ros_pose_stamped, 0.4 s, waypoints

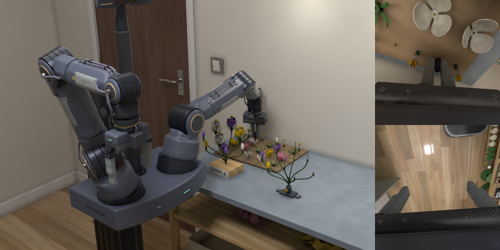R 358 -336 416, 0 0 -100, 0 100 0, 110. L -44 821 34, -5 13 -99, -95 -31 1, 11. Base. Camera 1239 -1062 973, -63 68 -36, 74 67 -4
right_pose: {position: {x: 0.3580, y: -0.3363, z: 0.4160}, orientation: {x: -0.001, y: -1.000, z: 0.000, w: 0.001}}
right_gripper: {position: 0.1100}
left_pose: {position: {x: -0.0443, y: 0.8207, z: 0.0344}, orientation: {x: -0.807, y: 0.586, z: 0.056, w: 0.037}}
left_gripper: {position: 0.0108}
base: {forward: 0.0000, left: 0.0000, turn_left: 0.000}

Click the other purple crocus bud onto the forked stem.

right_pose: {position: {x: 0.3580, y: -0.3363, z: 0.4160}, orientation: {x: -0.001, y: -1.000, z: -0.001, w: 0.000}}
left_pose: {position: {x: -0.0440, y: 0.8207, z: 0.0411}, orientation: {x: -0.808, y: 0.586, z: 0.058, w: 0.040}}
left_gripper: {position: 0.0074}
base: {forward: 0.0001, left: -0.0001, turn_left: 0.000}
